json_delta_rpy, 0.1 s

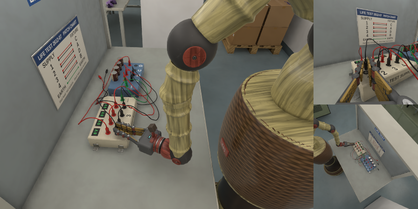R 568 -185 97, 84 -54 -7, -54 -84 0, 11. Base. Camera 459 359 730, -7 -73 -68, -100 9 0

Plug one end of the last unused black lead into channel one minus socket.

{"arm": {"position": {"x": -0.9, "y": 0.7, "z": -2.9}, "grip": 0.00}}
